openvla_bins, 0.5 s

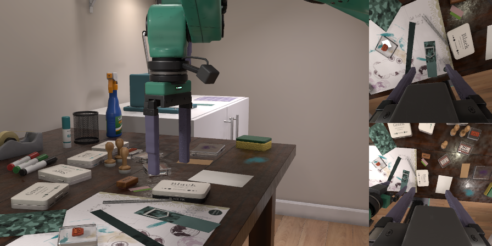R -12 -121 883, 0 99 16, 37 -15 92, 80. L -25 66 731, 1 99 17, 55 -14 82, 80. Camera 288, 0 -99 -16

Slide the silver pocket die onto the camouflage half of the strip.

128 128 128 128 128 128 255 129 128 127 128 128 128 254
